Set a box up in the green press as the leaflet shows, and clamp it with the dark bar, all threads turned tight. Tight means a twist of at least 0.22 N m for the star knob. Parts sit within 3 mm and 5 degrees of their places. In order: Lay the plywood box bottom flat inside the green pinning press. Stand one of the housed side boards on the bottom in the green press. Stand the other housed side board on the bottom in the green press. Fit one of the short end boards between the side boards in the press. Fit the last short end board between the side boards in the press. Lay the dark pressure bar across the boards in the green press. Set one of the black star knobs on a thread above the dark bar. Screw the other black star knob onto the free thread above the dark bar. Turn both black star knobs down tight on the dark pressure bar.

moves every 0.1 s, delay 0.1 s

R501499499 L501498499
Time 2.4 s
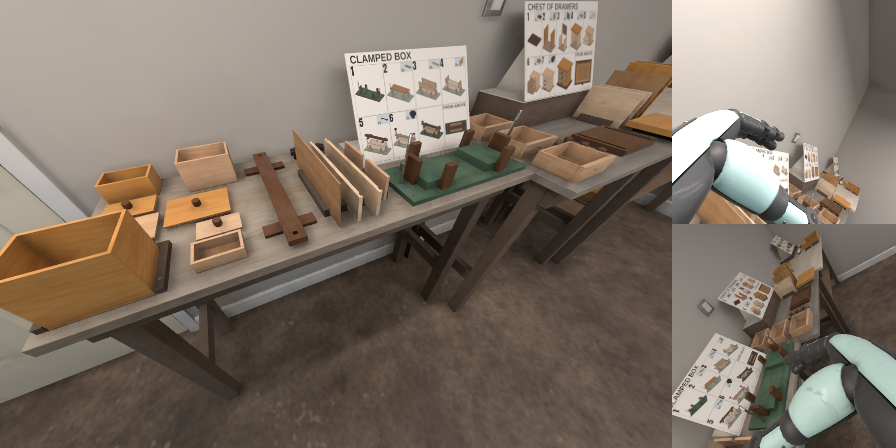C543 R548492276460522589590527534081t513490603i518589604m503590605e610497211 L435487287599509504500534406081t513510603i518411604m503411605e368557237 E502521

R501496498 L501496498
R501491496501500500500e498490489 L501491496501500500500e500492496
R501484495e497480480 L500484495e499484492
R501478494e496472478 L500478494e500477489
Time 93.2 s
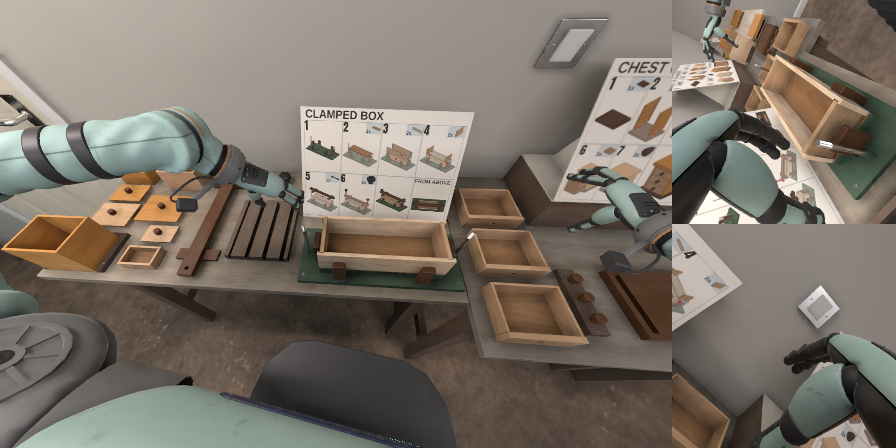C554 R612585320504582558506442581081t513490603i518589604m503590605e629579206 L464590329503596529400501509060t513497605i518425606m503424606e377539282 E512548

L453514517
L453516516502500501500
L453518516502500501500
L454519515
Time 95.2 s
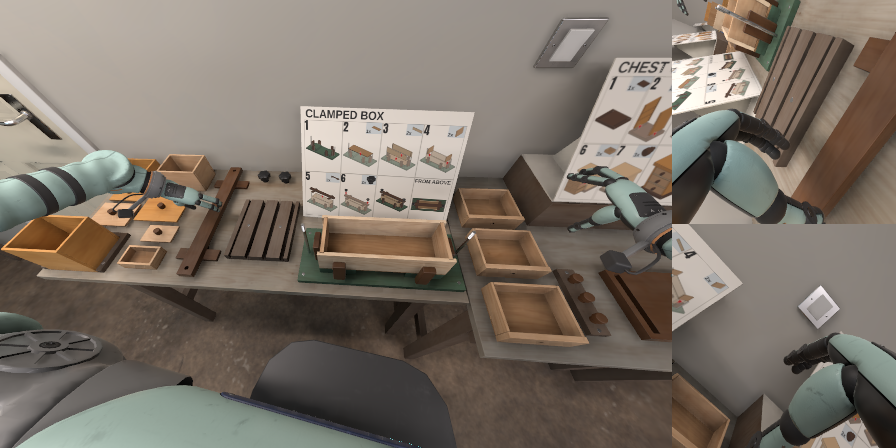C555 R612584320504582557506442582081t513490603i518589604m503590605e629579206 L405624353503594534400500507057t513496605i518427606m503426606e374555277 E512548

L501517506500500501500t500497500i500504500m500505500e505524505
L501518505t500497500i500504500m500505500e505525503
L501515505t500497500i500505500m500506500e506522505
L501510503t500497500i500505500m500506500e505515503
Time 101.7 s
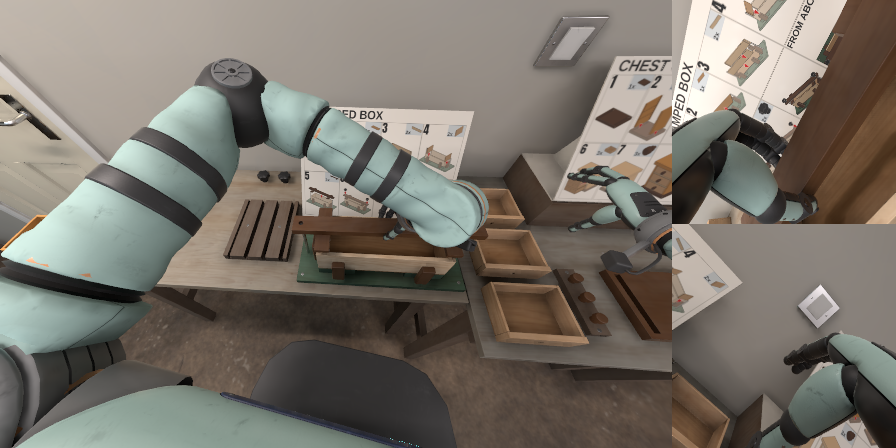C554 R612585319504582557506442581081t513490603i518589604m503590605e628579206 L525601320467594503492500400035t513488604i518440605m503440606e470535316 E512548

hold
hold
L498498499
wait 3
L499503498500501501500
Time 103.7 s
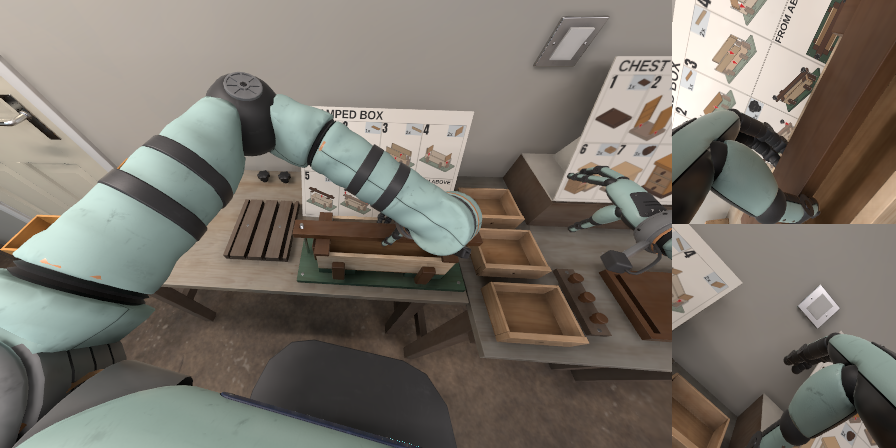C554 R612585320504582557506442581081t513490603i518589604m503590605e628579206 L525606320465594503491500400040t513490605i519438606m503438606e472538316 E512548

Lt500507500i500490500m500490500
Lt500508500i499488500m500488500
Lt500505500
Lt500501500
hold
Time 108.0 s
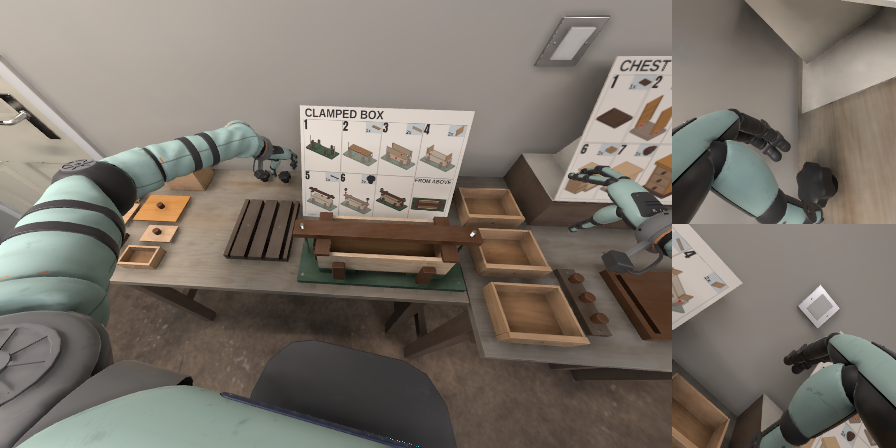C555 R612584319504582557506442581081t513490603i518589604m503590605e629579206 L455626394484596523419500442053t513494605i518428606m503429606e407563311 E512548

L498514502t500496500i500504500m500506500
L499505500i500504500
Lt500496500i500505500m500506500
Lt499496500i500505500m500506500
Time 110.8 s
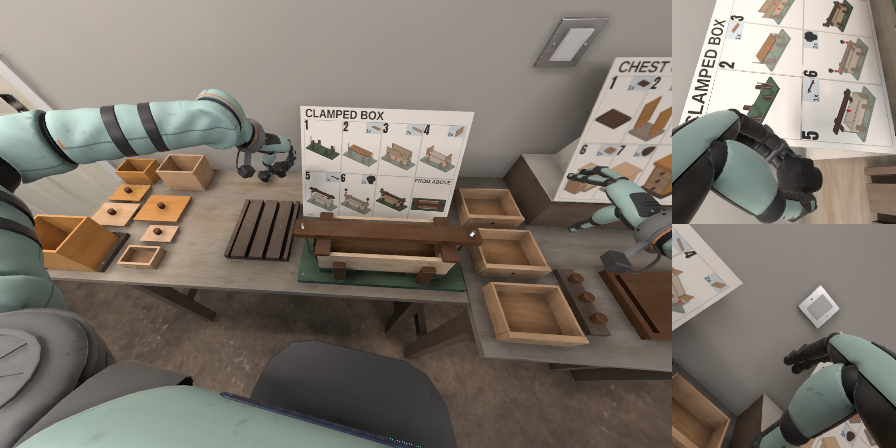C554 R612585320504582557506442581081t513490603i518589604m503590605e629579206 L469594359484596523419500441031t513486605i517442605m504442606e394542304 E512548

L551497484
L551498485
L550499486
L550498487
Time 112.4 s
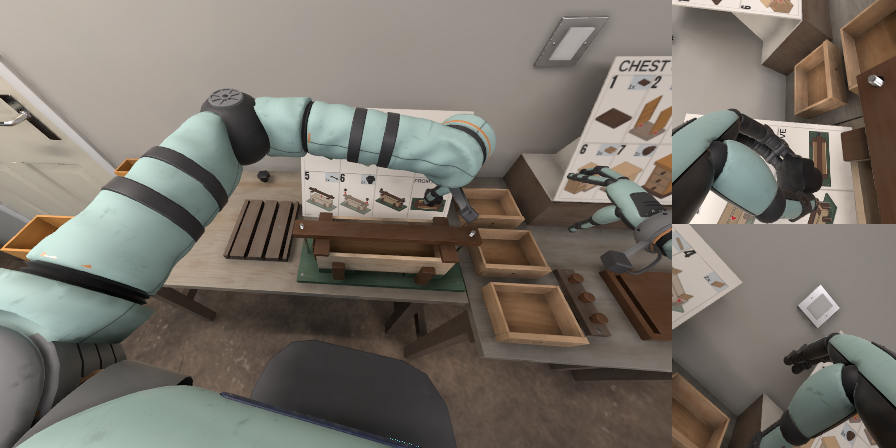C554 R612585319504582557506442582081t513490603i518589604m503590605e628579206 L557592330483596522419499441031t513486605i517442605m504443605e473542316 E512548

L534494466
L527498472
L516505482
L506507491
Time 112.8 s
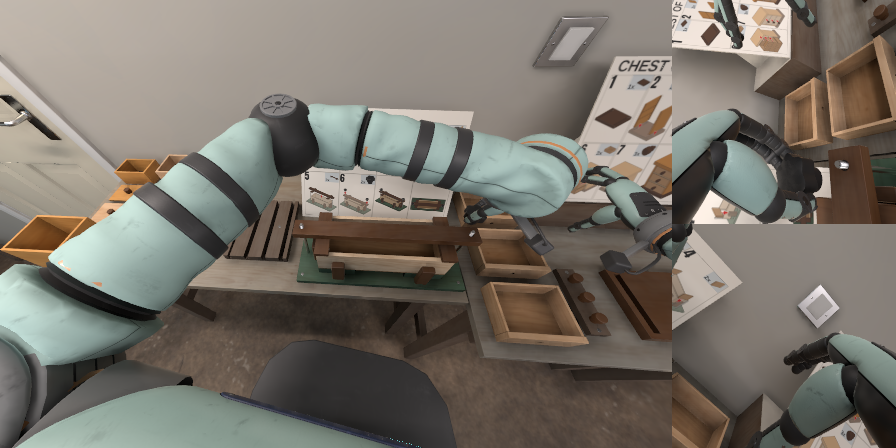C554 R611585320504582558506442581081t513490603i518589604m503590605e628579206 L570591318483596522419499441031t513486605i517442605m504443605e485542310 E512548

hold
L499499499
hold
L499498499
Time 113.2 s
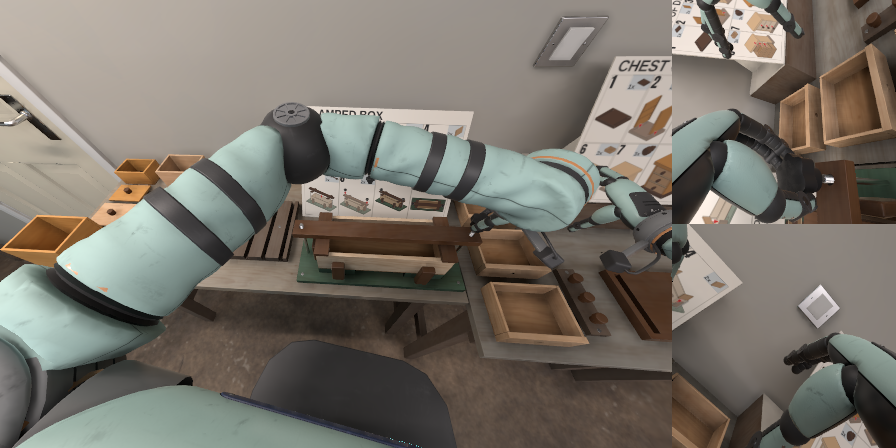C554 R611585320504582557506442582081t513490603i518589604m503590605e628579206 L572593316484596522419500441031t513486605i517442605m504443605e487543309 E512548

L499500500
L499504500
L499507500
L499506500
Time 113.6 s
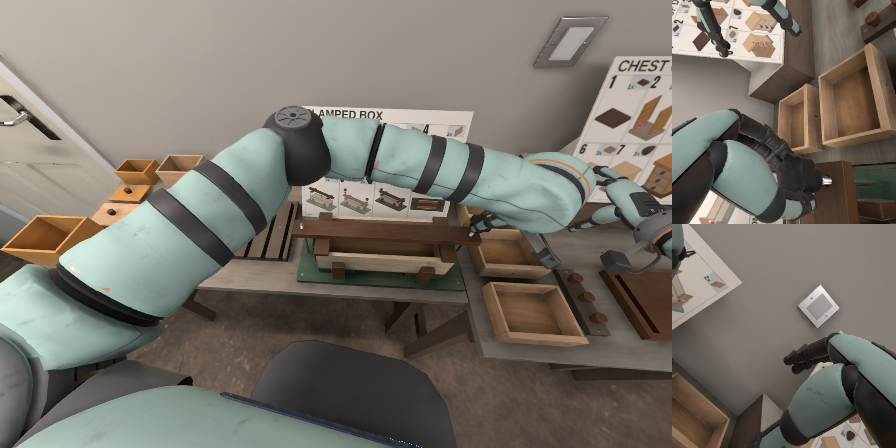C554 R611585320504582557506442581081t513490603i518589604m503590605e628579206 L572595316484596522419500442031t513486605i517442605m504443605e487544309 E512548

L499504499
L499504499
L498503499499504499500
L498500499499512499500
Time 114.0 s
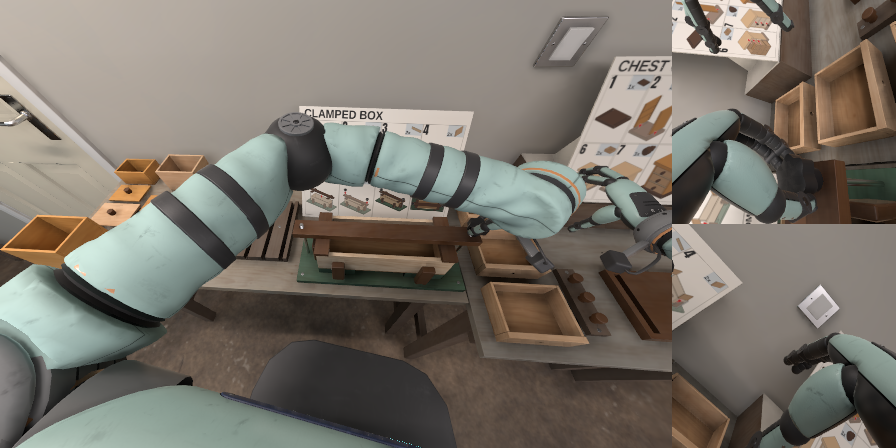C554 R611585320504582558506442581081t513490603i518589604m503590605e628579206 L572597316484596522418500442031t513487605i517443605m504443605e487546309 E512548

L499499498500517500500
L498499498500518500500m500507498
L498499498500518500500
L498499498500519500500
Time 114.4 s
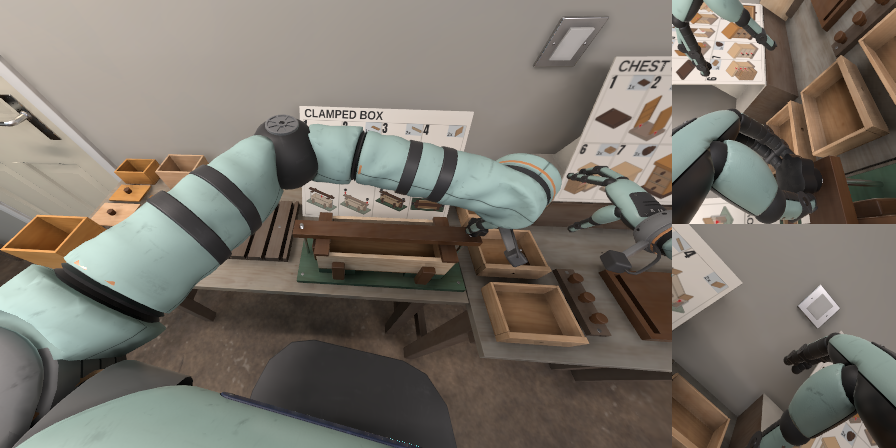C554 R611585320504582557506442581081t513490603i518589604m503590605e628579206 L572597316491596525406499467031t513486605i517443605m503443605e481549312 E512548

L498499498500519499500
L498499499500518499500
L498499499500518500500
L498499499500518500500
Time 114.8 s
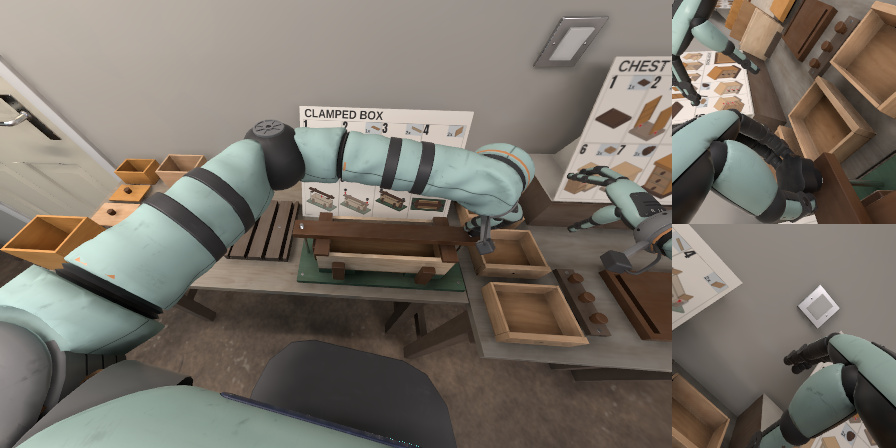C554 R611585320504582558506442581081t513490603i518589604m503590605e628579206 L572597316498596527400500495031t513486605i517443605m503443605e477552315 E512548

L498499499500518500500
L498499499500518500500
L498499499500514499500
L499499499500507499500
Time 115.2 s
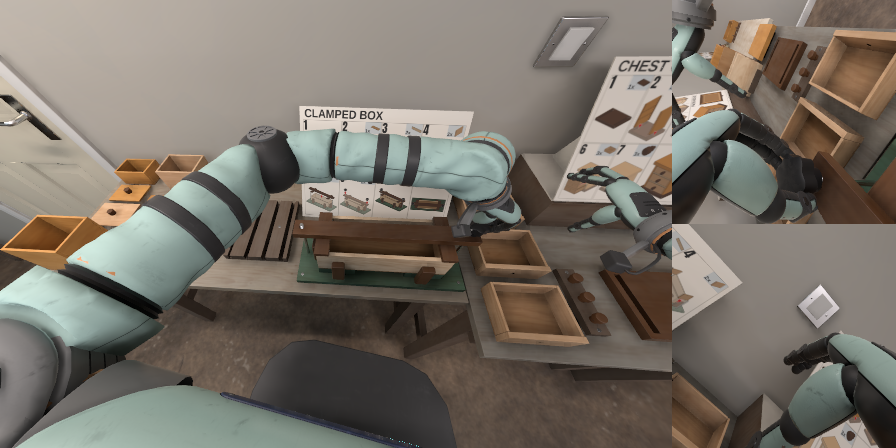C554 R612585320504582558506442581081t513490603i518589604m503590605e628579206 L572597315505596527402500518031t513486605i517443605m503443605e475554315 E512548

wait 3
Lt500490499i500505499m500504499
Lt500499500i500500501m500501500
Lt500501500i500499500m500499500
Lt500501500i500498500m500498500
Lt500502500i500498500m500497500
Lt500502500i500497500m500497500
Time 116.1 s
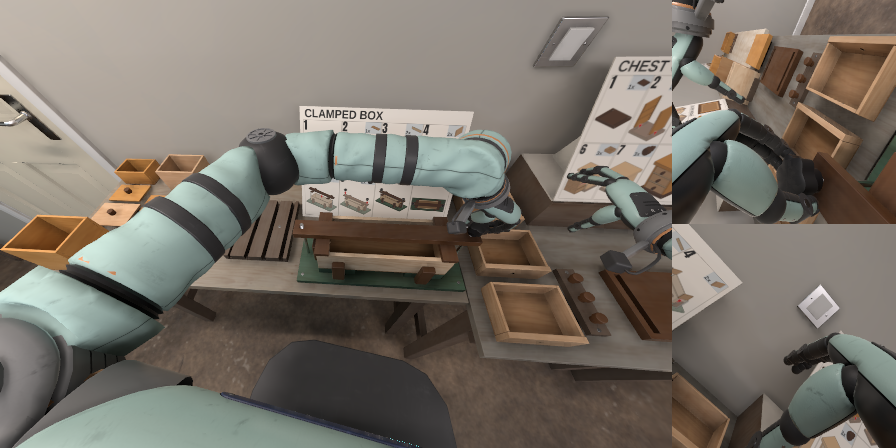C554 R612585320504582557506442581081t513490603i518589604m503590605e628579206 L572597315506596527402500521035t513489605i517441606m503441606e474555315 E512548

Lt500507500i500490500m500489500
Lt500510500i500486500m500485500
Lt500507500
Lt500502500
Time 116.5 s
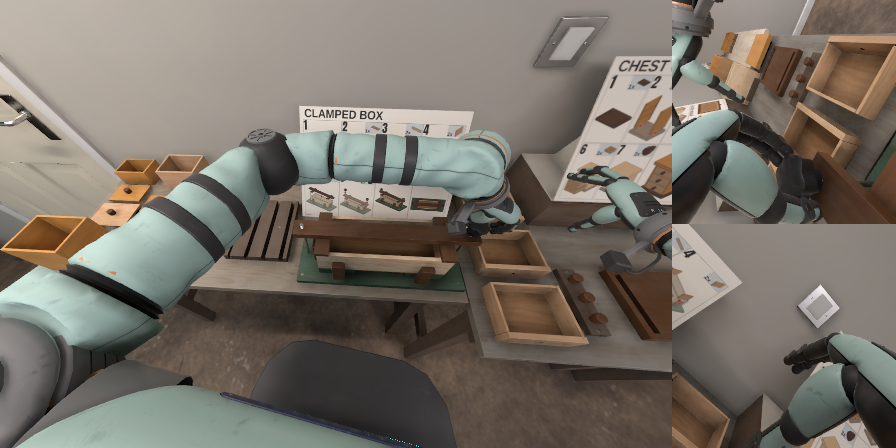C554 R611585320504582558506442581081t513490603i518589604m503590605e628579206 L572597315506596527402500521054t513496605i517430606m503429606e474555315 E512548

hold
hold
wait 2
L497493498t500499500
L496484495500500501500
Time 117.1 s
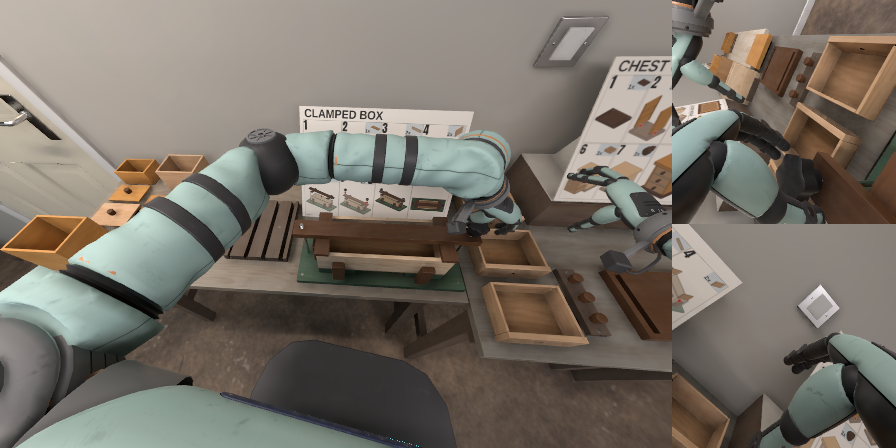C554 R611585320504582557506442581081t513490603i518589604m503590605e628579206 L572597315506596527402500521059t513497605i517426606m503425606e474554316 E512548

L486480499500498501500e491484505
L470483507500496500500e473486511
L457489514500494500500
L451494519499493500500
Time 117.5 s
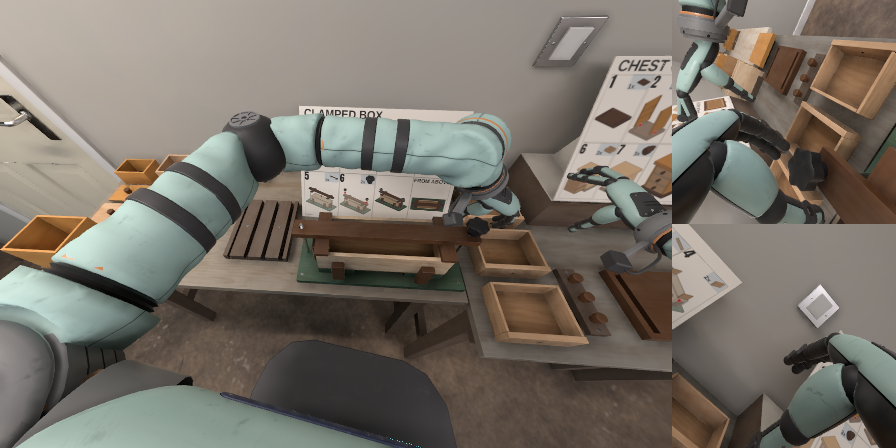C554 R611585320504582558506442581081t513490603i518589604m503590605e628579206 L563590317505596527402500517058t513496605i517426606m503425606e463548320 E512548

L450496521499493500500
L450497521500493501500
L450497520500493501500
L450497520499493501500
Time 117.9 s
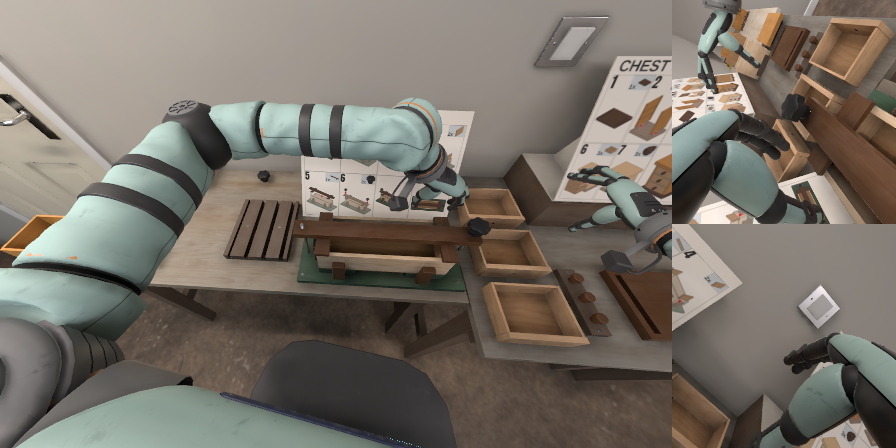C555 R612585319504582558506442581081t513490603i518589604m503590605e628579206 L542589326502596527400500507058t513496605i517426606m503425606e443547322 E512548

L449498521499493501500
L449498521500493501500
L450497521500493501500
L450497521500493500500
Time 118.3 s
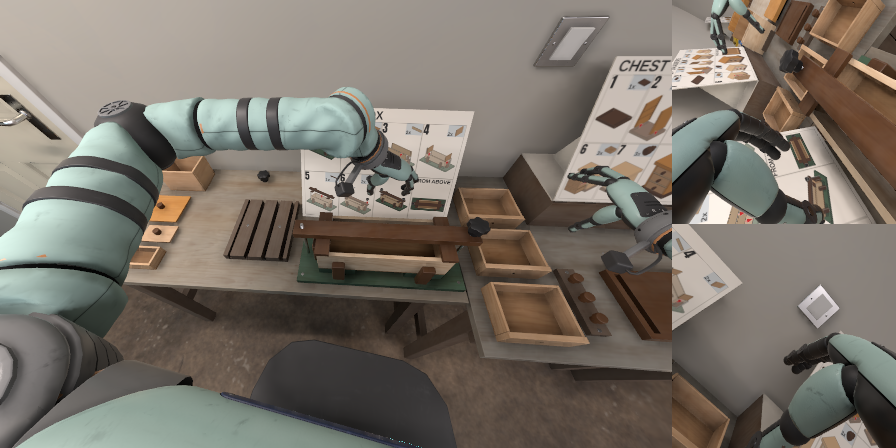C554 R612585319504582558506442581081t513490603i518589604m503590605e628579206 L523588334499596527400500497058t513496605i517426606m503425606e427547321 E512548

L450498521500493500500
L450498521500493501500
L450497520500493501500
L450497520500493501500
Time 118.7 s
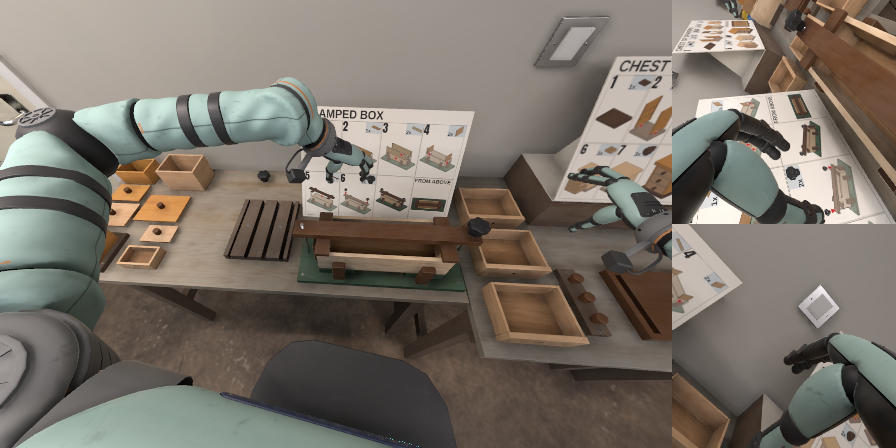C554 R612585319504582558506442581081t513490603i518589604m503590605e628579206 L499588345496596527401500486058t513496605i517426606m503425606e405545312 E512548

L451498521500492500500
L451498521500492500500
L451499522500492501500
L452501523500492501500
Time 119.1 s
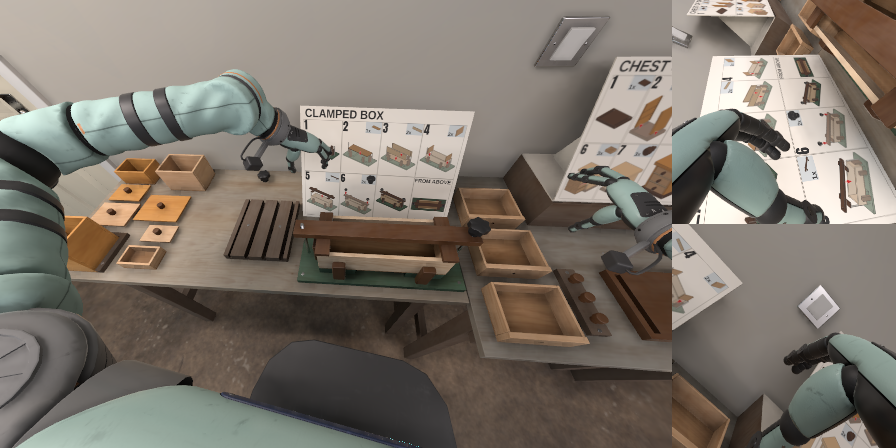C554 R612585319504582558506442581081t513490603i518589604m503590605e629579206 L478587355493596526403500474058t513496605i517426606m503425606e393543303 E512548

L453503524500492500500
L454505525500491500500
L456509526500490501500
L459512528500489501500
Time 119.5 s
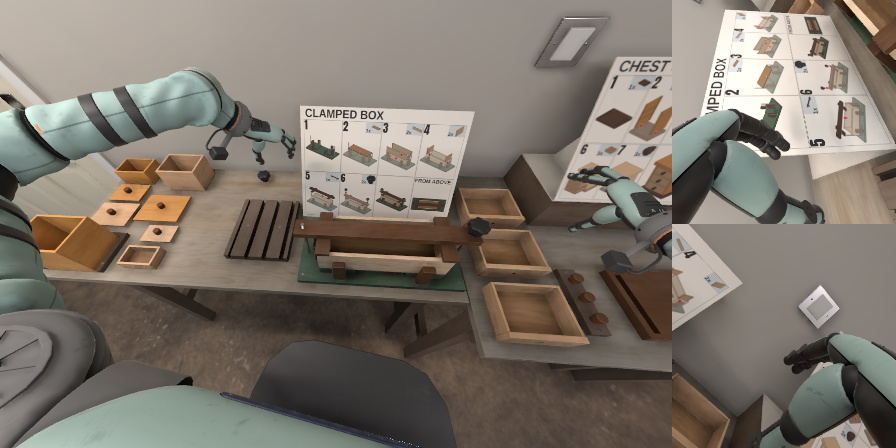C554 R612585320504582558506442581081t513490603i518589604m503590605e629579206 L457589366490596524407500462058t513496605i517426606m503425606e387544297 E512548

L464518531501489500500
L471526532501488500500
L480532533501487501500
L488537533501487501500e518519517
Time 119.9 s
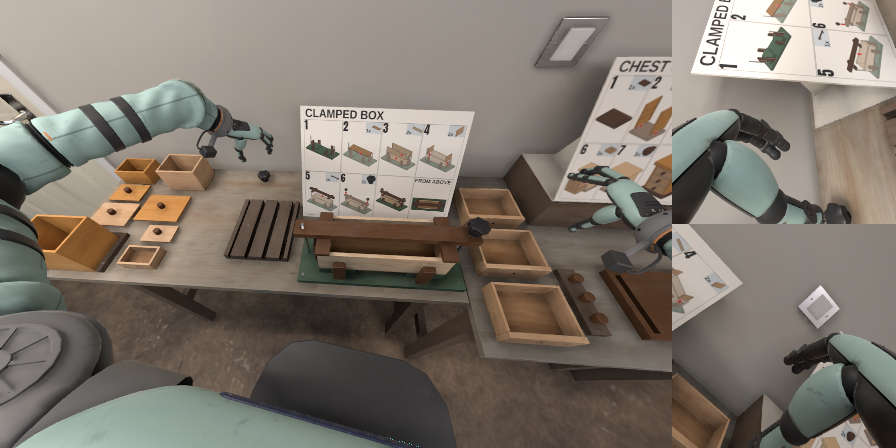C554 R612585320504582557506442581081t513490603i518589604m503590605e629579206 L444598379487597522414500449058t513496605i517426606m503425606e388548298 E512548

L493539530501488501500
L495539525501490501500
L495535518501493500500
L496526511501496500500
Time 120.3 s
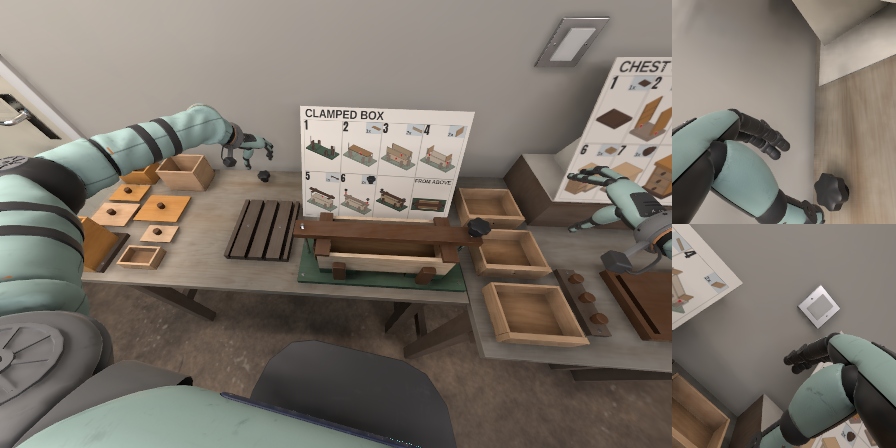C554 R612585319504582557506442582081t513490603i518589604m503590605e629579206 L439615392482596519424499434058t513496605i517426606m503425606e396557305 E512548

L498514505
L500505500
hold
hold
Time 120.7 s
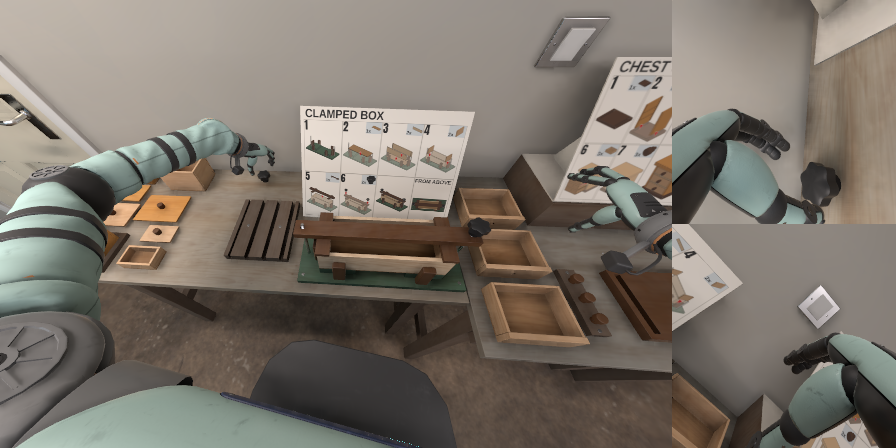C554 R612585319504582557506442581081t513490603i518589604m503590605e629579206 L438623395481596519427500432058t513496605i517426606m503425606e400562307 E512548

hold
hold
hold
L502498499
hold
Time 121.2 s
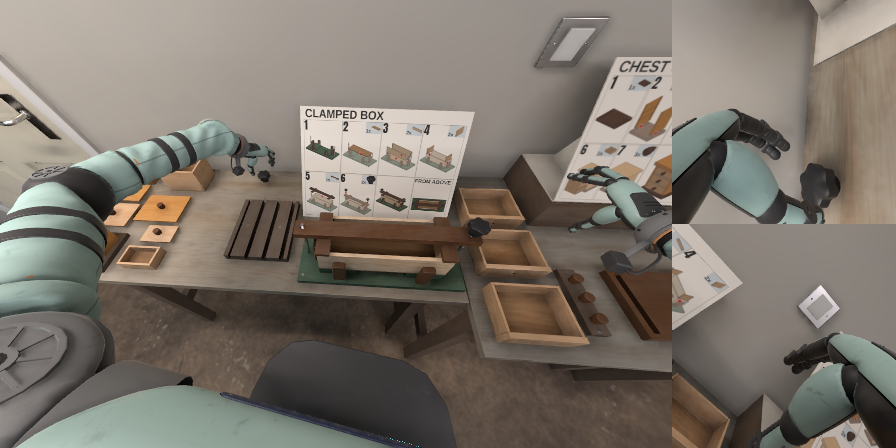C554 R612585319504582557506442582081t513490603i518589604m503590605e629579206 L438623395481596519427500432058t513496605i517426606m503425606e400562307 E512548

hold
hold
L497509501t500496500i500503500m500505500
L495518503
